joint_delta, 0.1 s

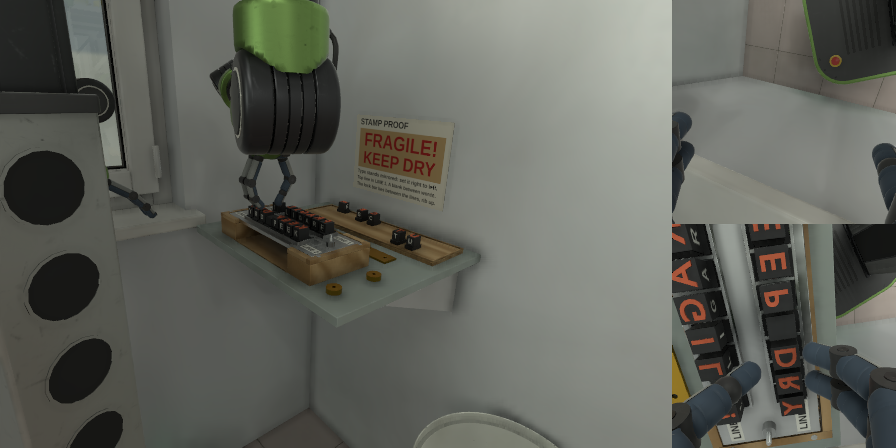R joints -45 -12 114 -35 -89 -111, 343 -35 102, -5 2 -100, -89 46 5, 31, tips 0 -26 146, 12 22 147, -12 23 147. L joints -22 -49 126 0 -97 2, 153 193 52, 32 -11 -94, -88 32 -34, 126, tips 0 75 145, 12 -74 147, -12 -74 147. Torso joints 791. Base. Camera -312 -472 309, 87 37 -31, 41 -91 4

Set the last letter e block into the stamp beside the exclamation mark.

R546534490496521442514t500493500i500509500m500508500 L501500500500500499500 B500500500
